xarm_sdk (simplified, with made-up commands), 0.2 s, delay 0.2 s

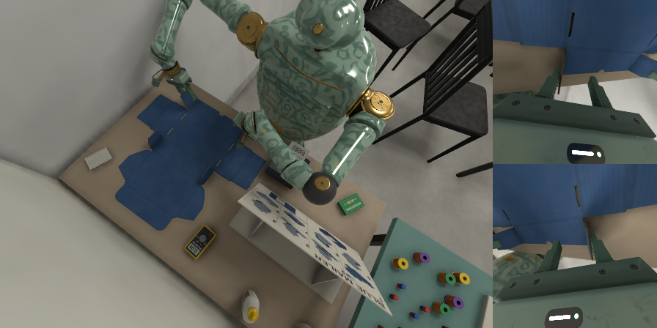R 318 -384 75, -5 39 -92, 11 -91 -39, 53. L 286 -105 79, -15 -41 -90, 11 -91 40, 54. Base. Camera 662 172 897, -31 -18 -93, -65 76 7
right.set_servo_cartesian([317.9, -384.2, 74.6, -157.0, -0.1, 6.9])
right.set_gripper_position(411)
left.set_servo_cartesian([286.5, -104.8, 78.7, 156.1, 10.7, 2.3])
left.set_gripper_position(414)
base.move(0.0, 0.0, 0.0)

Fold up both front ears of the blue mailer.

right.set_servo_cartesian([312.3, -335.5, 76.3, -155.1, 0.2, 6.8])
right.set_gripper_position(311)
left.set_servo_cartesian([292.5, -155.3, 81.0, 154.2, 10.9, 1.7])
left.set_gripper_position(314)
base.move(0.0, 0.1, 0.0)
